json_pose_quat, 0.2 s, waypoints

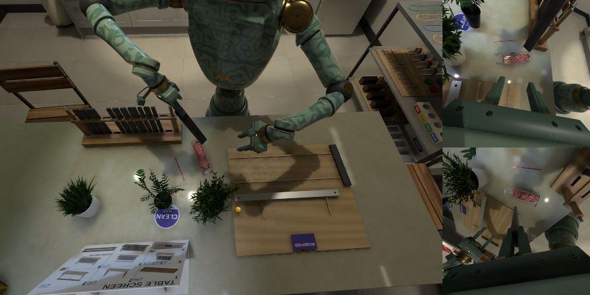R 445 -69 318, -1 44 -90, -42 -81 -40, 9. L 438 182 222, 5 -65 -76, -95 -27 16, 47. Base. Camera 899 243 1013, -46 -14 -88, -34 94 2
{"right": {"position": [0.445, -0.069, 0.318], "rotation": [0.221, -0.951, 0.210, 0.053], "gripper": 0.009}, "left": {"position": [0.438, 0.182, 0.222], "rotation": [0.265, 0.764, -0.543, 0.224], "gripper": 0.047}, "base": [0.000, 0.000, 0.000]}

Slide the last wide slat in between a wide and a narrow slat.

{"right": {"position": [0.440, -0.121, 0.352], "rotation": [0.117, -0.921, 0.369, 0.047], "gripper": 0.000}, "left": {"position": [0.428, 0.249, 0.215], "rotation": [0.252, 0.837, -0.457, 0.163]}}
